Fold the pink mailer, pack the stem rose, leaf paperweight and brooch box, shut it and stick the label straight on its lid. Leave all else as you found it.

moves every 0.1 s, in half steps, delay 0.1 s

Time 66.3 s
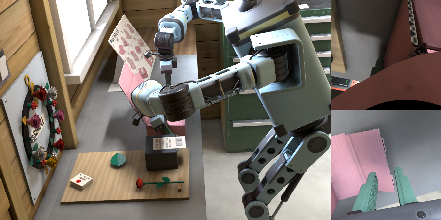C529 R482718697500600507505493600013e525648759 L485730600545589498504500600009e492656536

R500518518492500501500e524506517
R498500500
hold
hold
hold
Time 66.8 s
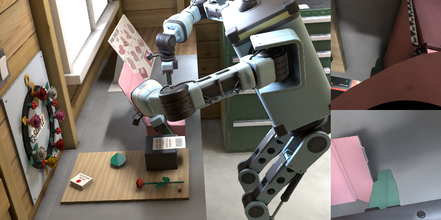C529 R482722701500600500505500600000e528649761 L485730600545589498504500600009e492656536

R500530498
R501554494498502500500
R499538478492502499500
R497506459484500500500
R495482455475500503500
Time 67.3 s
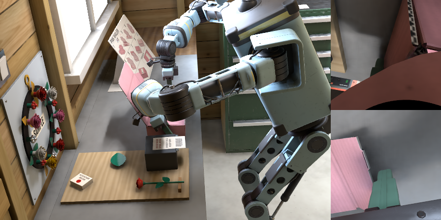C529 R482729697500600494506506600000e526652760 L485730600545589498504500600009e492656536

R497474457470500502524
R499476458464500502500
R499476462460500501540e528500517
R497472457457500503533e524498515
R496470449457500503500e519506510
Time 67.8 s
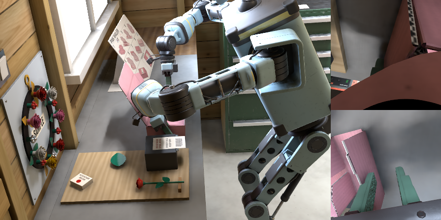C529 R482721686498592462505538592046e532652764 L485730600545589498504501600009e492656536

R497472439464500502500
R496474433471500503500
R496480433482500502500
R495488439494500499500
R497496443502500500500
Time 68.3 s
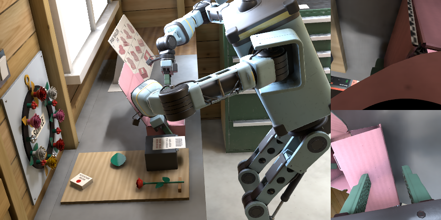C529 R481715670497582443505557582051e529655761 L485730600545589498504501600009e492656536

R496502449508500499500
R497508455518500498500e444490459
R496510463526500499500e439482451
R497516471534500498500e438482444
R498520482539500497503e437482434
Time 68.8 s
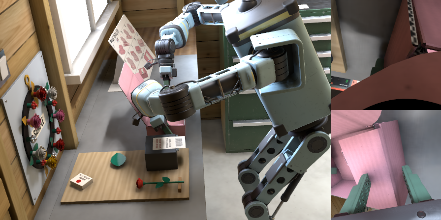C529 R480717658498591459505541591051e514653750 L485730600545589498504501600009e492656536

R501524488541498491500
R507524493540496483500
R514526500535494474500
R519526506528496467500
R521528513520496464500
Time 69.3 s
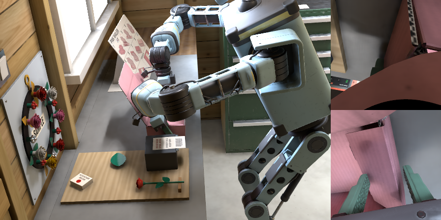C529 R483723657516598491506508600054e501651732 L485730600545589498504500600009e492656536

R522526515514498463500
R520526515506498464500
R517524512502500468500
R513520508499500478500
R510516503500500486460
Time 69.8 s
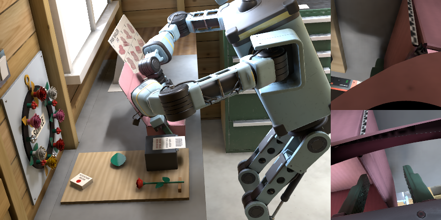C529 R488729660544590497506501600054e499658727 L485730600545589498505500600009e492656536

R506512503501500492460
R503512504501498494460
R503512506502498496465
R503510506502500496500
hold
